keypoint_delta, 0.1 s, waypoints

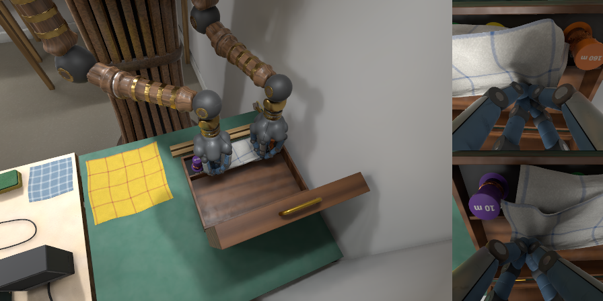R 35 813 382, 13 97 -22, 90 -21 -38, 0, tips 0 -7 180, 7 3 183, -6 12 179, -13 0 179. L 216 814 452, 4 97 -26, 42 22 88, 0, tips 0 13 180, 12 2 182, 0 -5 182, -12 -2 181. Camera 922, 8 87 49, 100 -9 0

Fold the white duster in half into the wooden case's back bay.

R514539452502502516502503516t500538468i441497447m506452456r549499456 L516540459497500503497500503t500462470i447497449m500557449r553502451
